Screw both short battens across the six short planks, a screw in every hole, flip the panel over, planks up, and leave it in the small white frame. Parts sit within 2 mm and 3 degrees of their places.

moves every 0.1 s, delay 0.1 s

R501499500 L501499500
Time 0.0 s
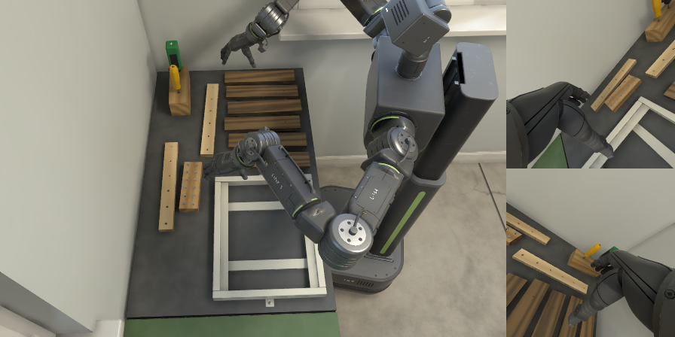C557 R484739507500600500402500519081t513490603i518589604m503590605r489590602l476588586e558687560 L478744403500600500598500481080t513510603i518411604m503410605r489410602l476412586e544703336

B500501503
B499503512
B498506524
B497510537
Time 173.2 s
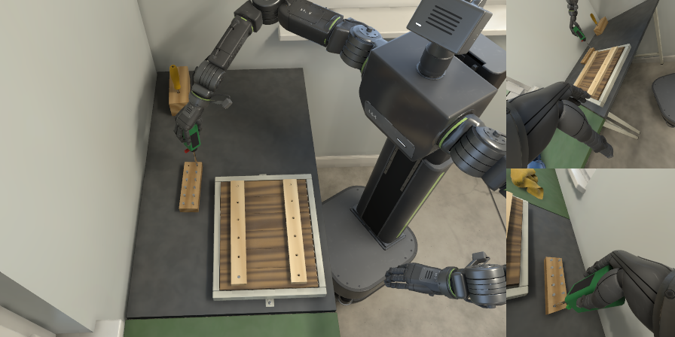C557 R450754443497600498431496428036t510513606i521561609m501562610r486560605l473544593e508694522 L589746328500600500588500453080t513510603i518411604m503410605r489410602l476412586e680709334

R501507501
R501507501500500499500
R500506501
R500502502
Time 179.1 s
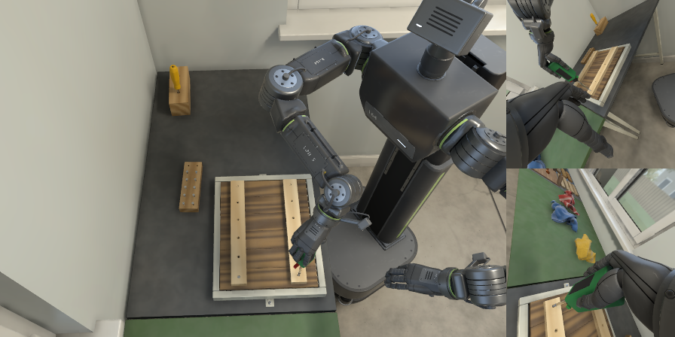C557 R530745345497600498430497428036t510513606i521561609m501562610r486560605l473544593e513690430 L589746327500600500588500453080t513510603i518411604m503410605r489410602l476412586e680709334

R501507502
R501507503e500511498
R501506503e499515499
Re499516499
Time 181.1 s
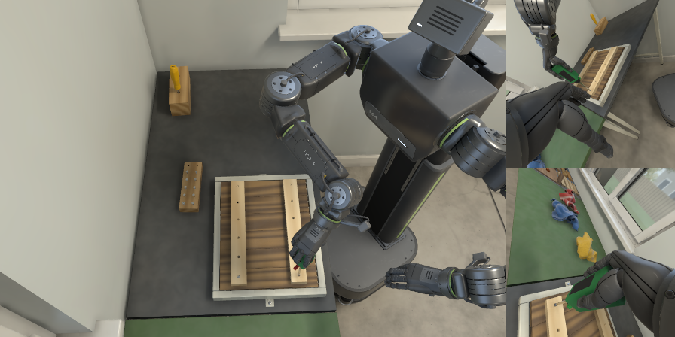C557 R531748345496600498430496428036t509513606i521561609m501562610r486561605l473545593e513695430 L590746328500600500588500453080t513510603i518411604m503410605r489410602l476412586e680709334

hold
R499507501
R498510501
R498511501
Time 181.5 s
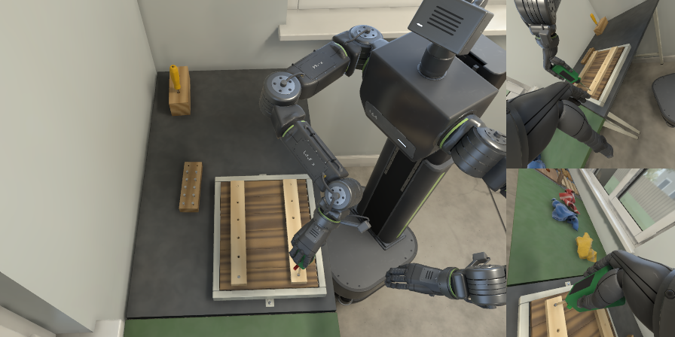C557 R531748345496600498430496428036t509513606i521561609m501562610r486561605l473545593e513695430 L590746328500600500588500453080t513510603i518411604m503410605r489410602l476412586e680709334

hold
hold
R499511501
hold
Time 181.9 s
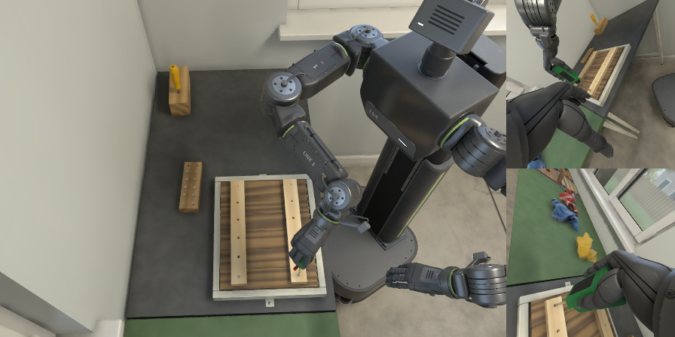C557 R530748345496600498430496428036t509512606i521560609m502562609r486561605l473545593e513695430 L590746328500600500588500453080t513510603i518411604m503410605r489410602l476412586e680709334

hold
R499511502
hold
R499511502
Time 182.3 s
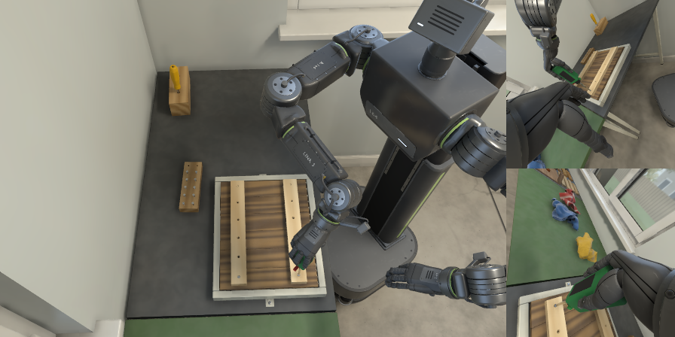C557 R530749345496600498431496428036t508512606i521560609m502562609r486561605l473545593e513696430 L590746328500600500588500453080t513510603i518411604m503410605r489410602l476412586e680709334

hold
hold
R499511502
hold
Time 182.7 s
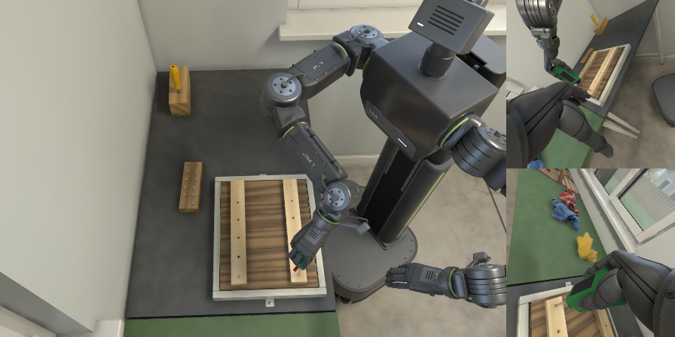C557 R530749345496600498431496428036t507512606i521560609m502562609r486562605l473545593e513696430 L590746328500600500588500453080t513510603i518411604m503410605r489410602l476412586e680709334

hold
R499511502
hold
hold
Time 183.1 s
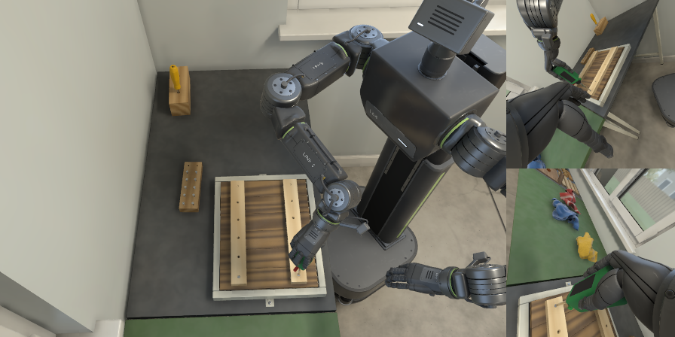C557 R530750345496600498431496428036t507512606i521560609m502562609r486562605l473546593e513696430 L590746328500600500588500453080t513510603i518411604m503410605r489410602l476412586e680709334

R499511502
hold
Rt511519499i499496500
Rt517518499i499495499
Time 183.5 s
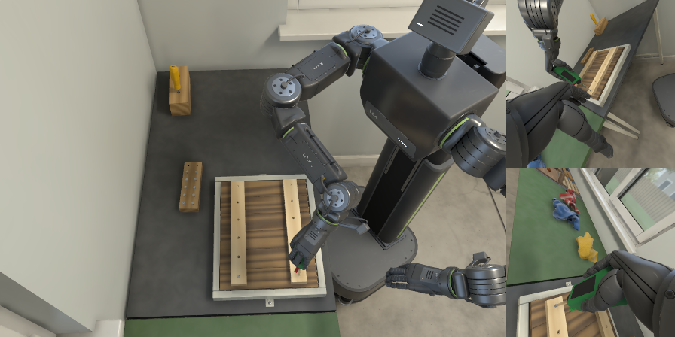C557 R530750345496600498431496428037t501510605i520558609m502561609r487563605l472547593e513696430 L590746328500600500588500453080t513510603i518411604m503410605r489410602l476412586e680709334

Rt519517499i499494499
Ri499493499
Rt518517499
hold
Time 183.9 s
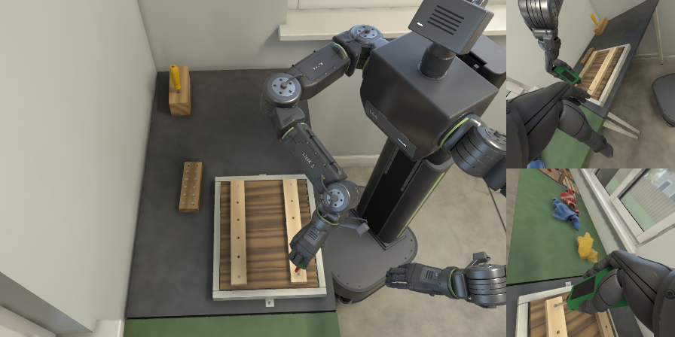C557 R530750345496600498431496428037t505508605i520556608m502559609r487562605l473546593e513696430 L590746328500600500588500453080t513510603i518411604m503410605r489410602l476412586e680709334

hold
hold
hold
hold
R500505502
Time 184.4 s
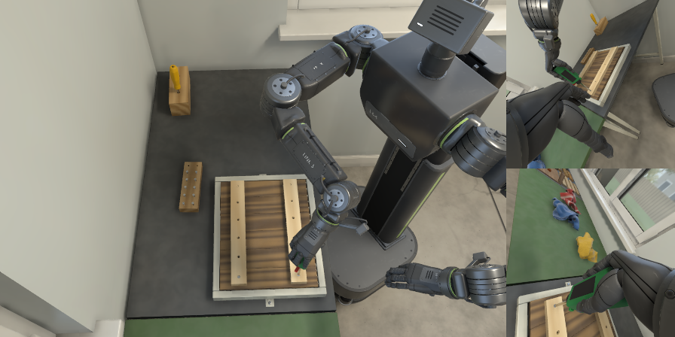C557 R530750345495600498431496428038t508507605i520556608m502559609r487561604l473545593e513696430 L590746328500600500588500453080t513510603i518411604m503410605r489410602l476412586e680709334

R500502502
R500499502
R501496502
R502491502
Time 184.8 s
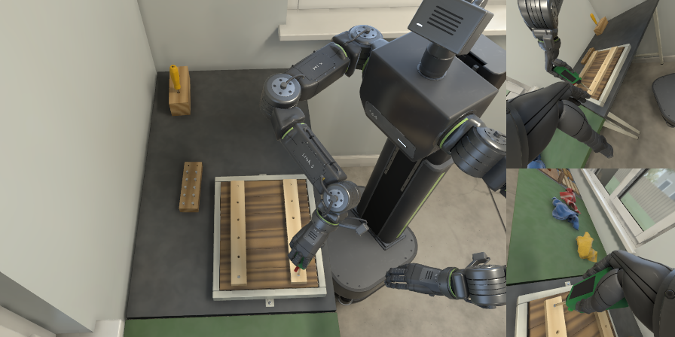C557 R530750345495600499431496428038t510507605i520556608m502559609r487560604l473545593e513696430 L589746327500600500588500453080t513510603i518411604m503410605r489410602l476412586e680709334

R501485503e499492502
R494479510e495478509
R484477519t497519498m500494499e490466519
R469482534t491520496m500492498r501492498e482463533
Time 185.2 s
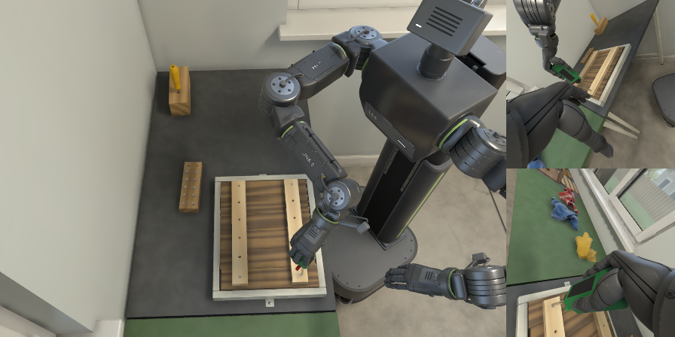C557 R530747345496600499430497429038t514507605i520557608m502558609r487558604l473544593e512694430 L589746327500600500588500453080t513510603i518411604m503410605r489410602l476412586e680709335

R458488545t489521496m501491498e475472546
R450494554m501492498l504499500e470484558
R448497557t495522496i499495499m501494498e471493562
R447498558t498521497i499495499l504498499e474498565
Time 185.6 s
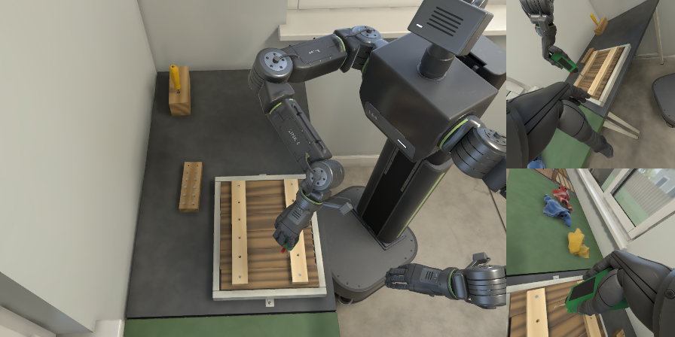C557 R519743357497600498430497429037t506506604i520554608m502557609r486559605l472546593e505684443 L589746327500600500588500453080t513510603i518411604m503410605r489410602l476412586e680709334

R447499558e479500565
R447499558
R447499559
R447499559
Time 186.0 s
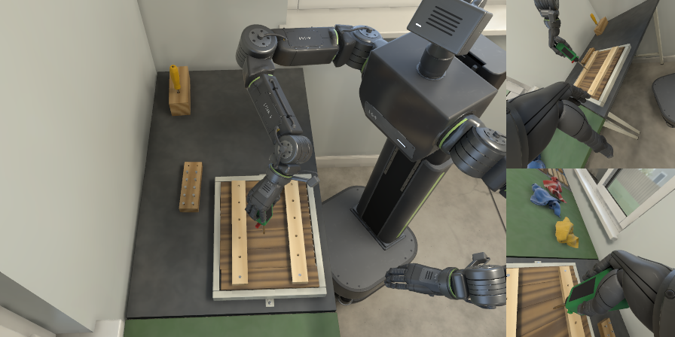C557 R500743376497600498430497429037t506506604i520553608m502557609r486559604l472545593e497684469 L589746327500600500588500453080t513510603i518411604m503410605r489410602l476412586e680709335

R447499559
R447499558
R447499558
R446499558
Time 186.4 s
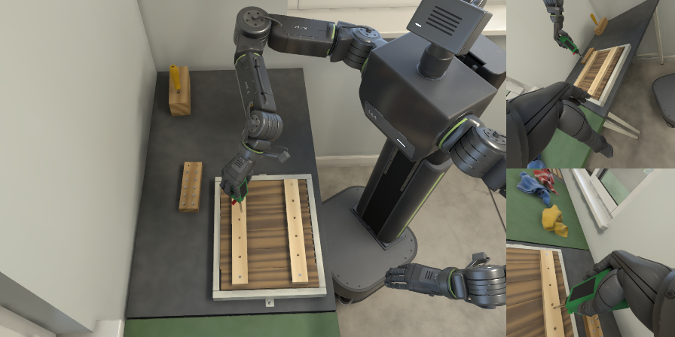C557 R485743392497600498430497429037t506506604i520553608m502557609r486559604l472545593e496687484 L589746328500600500588500453080t513510603i518411604m503410605r489410602l476412586e680709335

R447499558e510506550
R447499558e511506544
R447498558e512503539
R447498558
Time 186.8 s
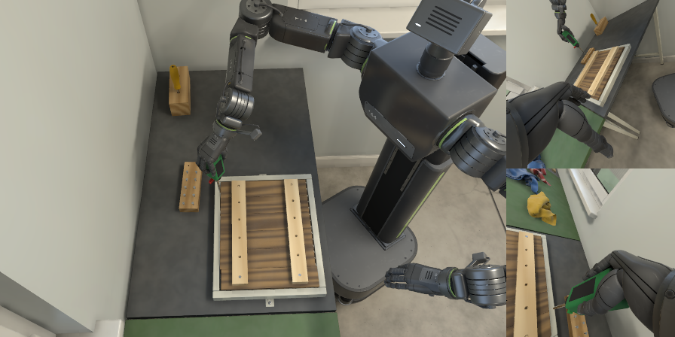C557 R466743412497600499430497429037t506506604i520553608m502557609r486559604l472545593e499689504 L589746328500600500588500453080t513510603i518411604m503410605r489410602l476412586e680709335

R447500557
R450506555
R454514550
R467522537
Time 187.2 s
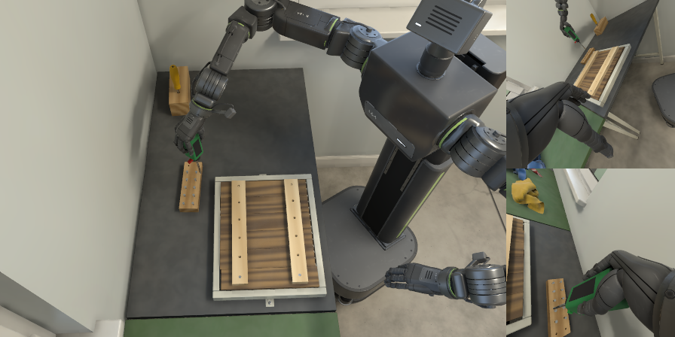C557 R451744427497600498430497429037t506506604i520553608m502557609r486559604l472545593e502691511 L589746328500600500588500453080t513510603i518411604m503410605r489410602l476412586e680709335

R480526523
R492520510
R498511504
hold
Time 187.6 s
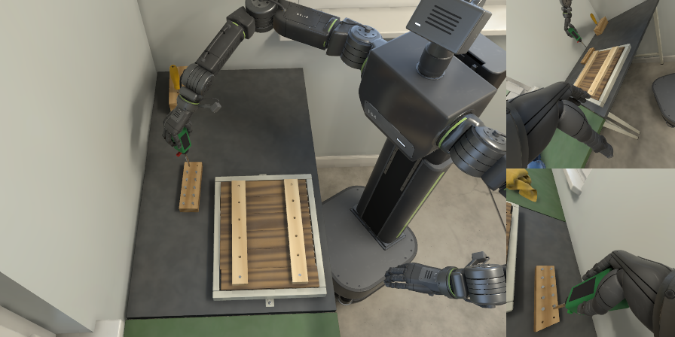C557 R442751436497600498430497429037t506506604i520553608m502557609r486559604l472545593e503695514 L589746328500600500588500453080t513510603i518411604m503410605r489410602l476412586e680709335

R501500501
hold
hold
hold
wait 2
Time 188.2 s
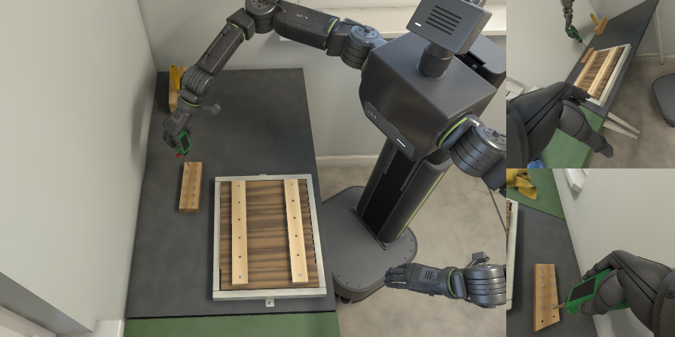C557 R442753437497600499430497429037t506506604i520553608m502557609r486559604l472545593e503696514 L589746328500600500588500453080t513510603i518411604m503410605r489410602l476412586e680709335

R502498499
hold
R502498499
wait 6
R501499498500499503500
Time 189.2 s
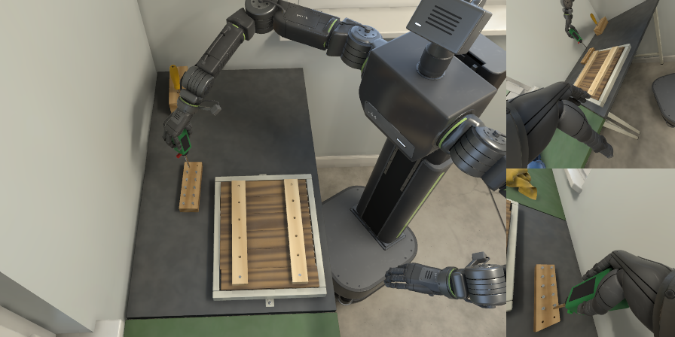C557 R442752436497600499430497429037t506506604i520553608m502557609r486559604l472545593e503696513 L589746328500600500588500453080t513510603i518411604m503410605r489410602l476412586e680709335

R501500495500499505500
hold
hold
hold
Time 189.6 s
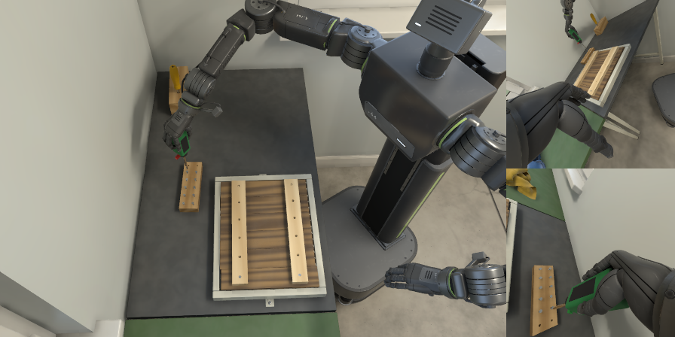C557 R442753435493600499431494428037t506506604i520553608m502557609r486559604l472545593e503696513 L589746328500600500588500453080t513510603i518411604m503410605r489410602l476412586e680709335

R501499500500500501500
hold
hold
hold
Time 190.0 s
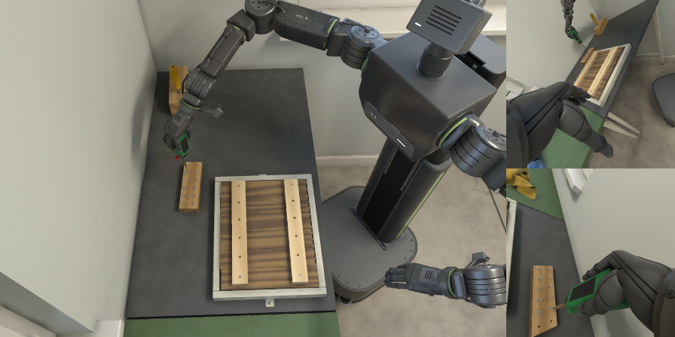C557 R442753435492600499431494428037t506506604i520553608m502557609r486559604l472545593e503696513 L589746328500600500588500453080t513510603i518411604m503410605r489410602l476412586e680709335

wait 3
R502501501e499499498
R502505501499500500500e499499498
R502506501
R501506500
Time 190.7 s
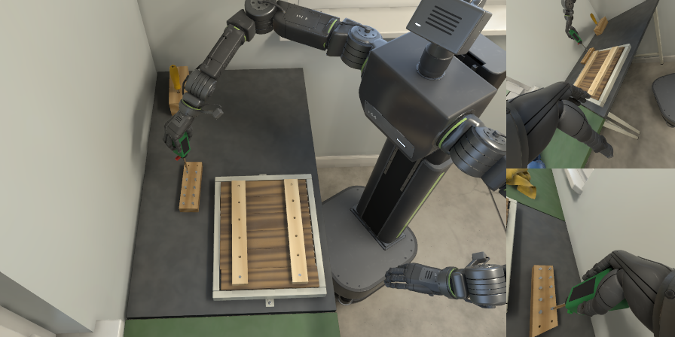C557 R442754435492600498431493428037t506506604i520553608m502557609r486559604l472545593e503696513 L589746328500600500588500453080t513510603i518411604m503410605r489410602l476412586e680709335

R501506500
R501507500
R501507501
R500507501
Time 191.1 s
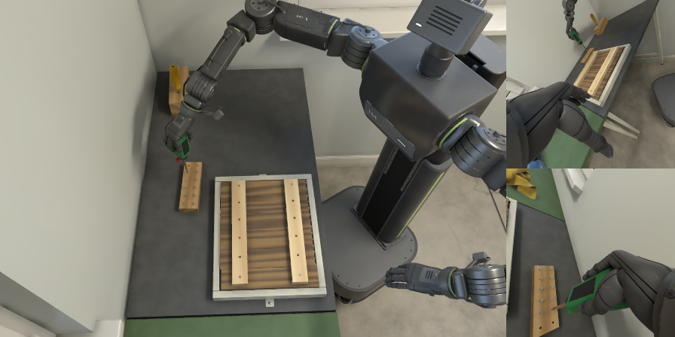C557 R442755434492600497431493428037t506506604i520553608m502557609r486559604l472545592e502696513 L590746328500600500588500453080t513510603i518411604m503410605r489410602l476412586e680709335

hold
hold
R500502502
R501499502
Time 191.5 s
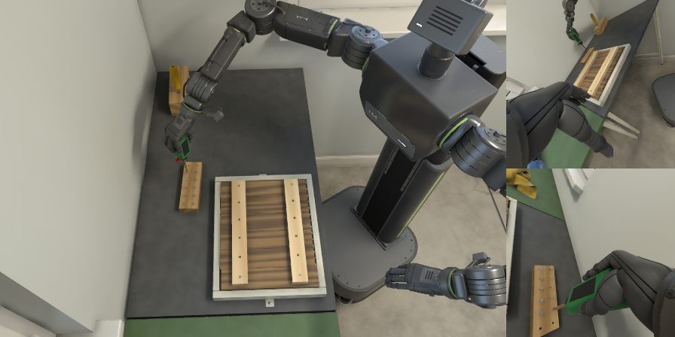C557 R442756434492600498431493428037t505505604i520553608m502556609r486559604l472545592e502696512 L590746328500600500588500453080t513510603i518411604m503410605r489410602l476412586e680709334

R501495502
R501490502
R501482501
R501473501
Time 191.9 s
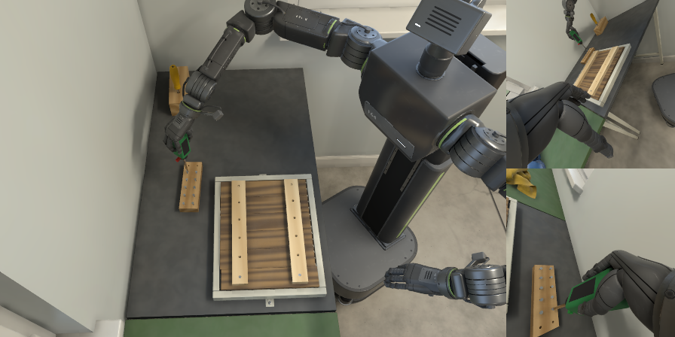C557 R442755435493600498431493428037t505505604i520553608m502556609r486559604l472545592e502696513 L589746328500600500588500453080t513510603i518411604m503410605r489410602l476412586e680709334

R502465501
R502461499
R507462491
R513468481e497486491
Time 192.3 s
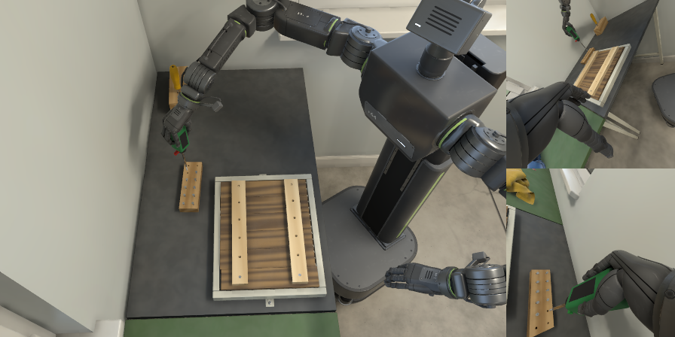C557 R442745434492600497431493428037t505505604i520553608m502556609r486559604l472545592e503694514 L589746328500600500588500453080t513510603i518411604m503410605r489410602l476412586e680709335

R522478465e492486480
R530487451e489488472
R535494442e487489464
R538497437e486491457
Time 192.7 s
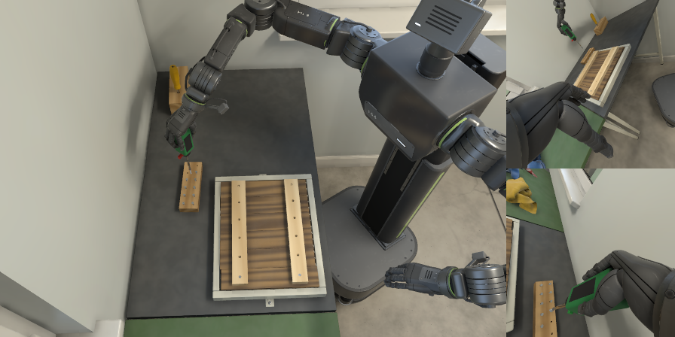C557 R449739423493600498431493428037t505505604i520553608m502556609r486559604l472545592e502690510 L589746328500600500588500453080t513510603i518411604m503410605r489410602l476412586e680709335

R539498437e487491453
R540498436e489491451
R540498437
R540498436
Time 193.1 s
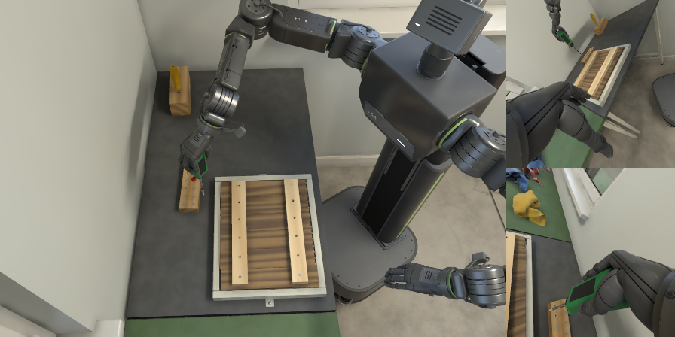C557 R460738403492600498431493428037t505505604i520553608m502556609r486559604l472545592e498687497 L589746328500600500588500453080t513510603i518411604m503410605r489410602l476412586e680709335

R540498436
R540498436e500495438
R539498437e504495437
R539498437e508496436
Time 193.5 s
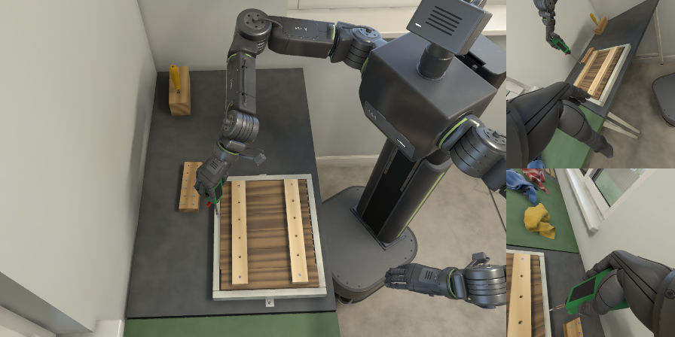C557 R472738383493600498431494428037t505505604i520553608m502556609r486559604l472545592e496685479 L589746327500600500588500453080t513510603i518411604m503410605r489410602l476412586e680709335

R539498439e511500437
R537499442e514502440
R530503454e513505452
R521507468e511506464
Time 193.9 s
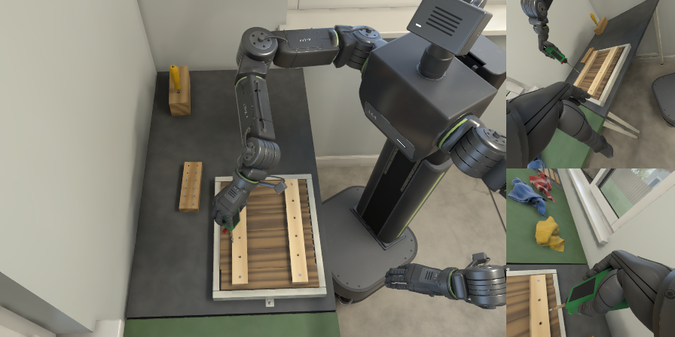C557 R485739362493600498431494428037t505505604i520553608m502556609r486559604l472545592e500685455 L590746327500600500588500453080t513510603i518411604m503410605r489410602l476412586e680709335

R512507483e507504479
hold
hold
hold
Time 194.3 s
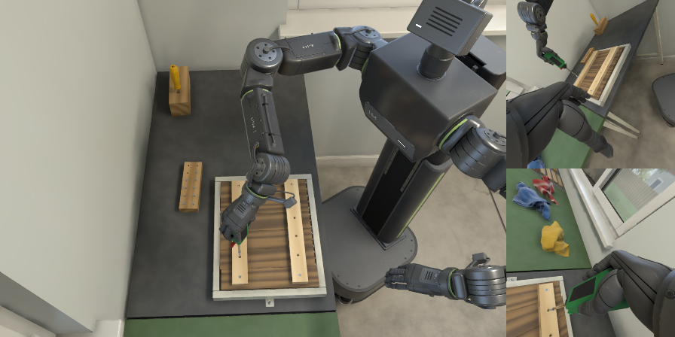C557 R488741357492600498431493428037t505505604i520553608m502556609r486559604l472545592e502686451 L589746327500600500588500453080t513510603i518411604m503410605r489410602l476412586e680709335

R501498501
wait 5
R500498503
hold
R500498503
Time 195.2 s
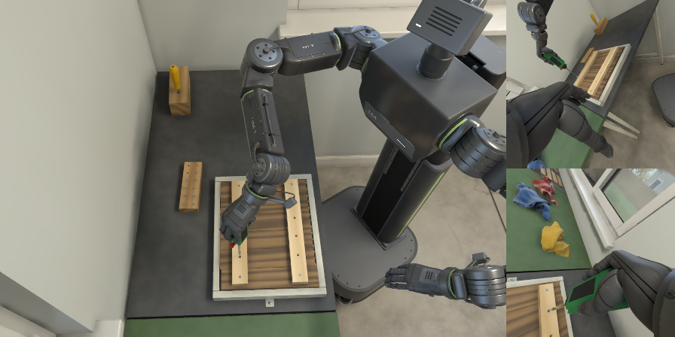C557 R488741357492600498431493428037t505505604i520553608m502556609r486559604l472545592e502686450 L589746327500600500588500453080t513510603i518411604m503410605r489410602l476412586e680709335

hold
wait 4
R500502502
R500506502
R501510502
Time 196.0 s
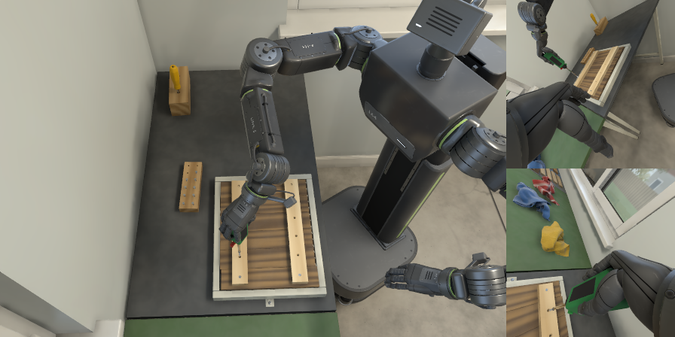C557 R488741357492600498431493428037t505505604i520553608m502556609r486559604l472545592e501686451 L589746327500600500588500453080t513510603i518411604m503410605r489410602l476412586e680709335

R501512502
R502512502
R503511502
R503510502
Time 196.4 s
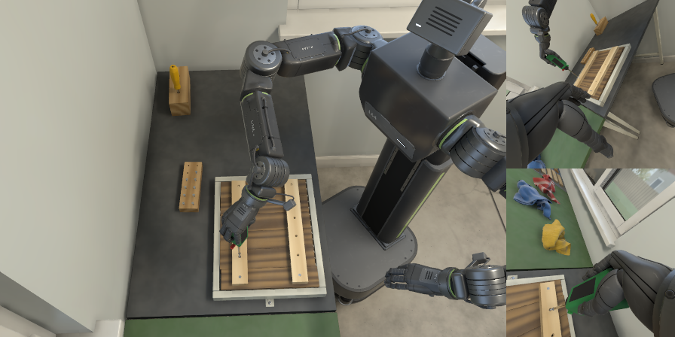C557 R488745357492600498431493428037t505505604i520553608m502556609r486559604l472545592e501688450 L589746327500600500588500453080t513510603i518411604m503410605r489410602l476412586e680709335

R502509502
R501508502
R500508503
hold
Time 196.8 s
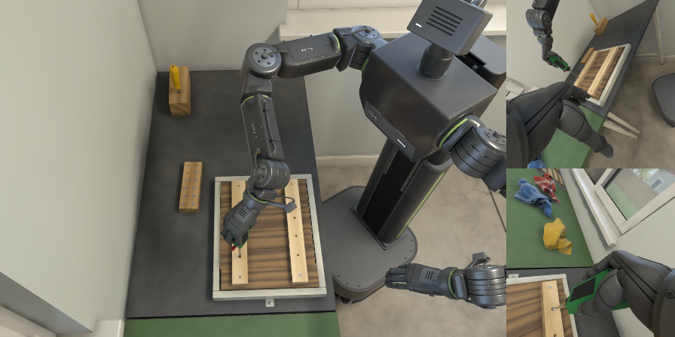C557 R488747357492600497431493428037t505506604i520553608m502556609r486559604l472545592e501690450 L590746328500600500588500453080t513510603i518411604m503410605r489410602l476412586e680709335

R499509502
R499509502
R499510502
hold
